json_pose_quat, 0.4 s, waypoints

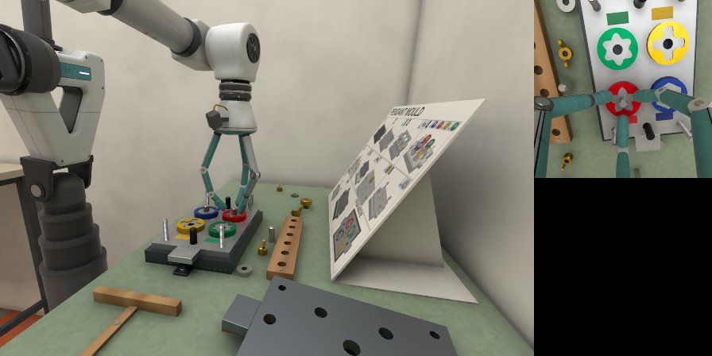R 537 -95 882, -2 0 -100, -81 59 1, 29, tips 0 -21 200, 18 11 200, -18 10 200. Base. Camera 700 -579 1066, -19 95 -24, 98 20 2
{"arm": {"position": [0.537, -0.095, 0.882], "rotation": [0.009, 0.452, -0.892, -0.002], "gripper": 0.029, "thumb": [0.000, -0.021, 0.200], "index": [0.018, 0.011, 0.200], "middle": [-0.018, 0.010, 0.200]}, "base": [0.000, 0.000, 0.000]}

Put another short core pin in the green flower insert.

{"arm": {"position": [0.534, -0.030, 0.922], "thumb": [0.000, -0.020, 0.199], "index": [0.019, 0.011, 0.200], "middle": [-0.018, 0.010, 0.199]}}
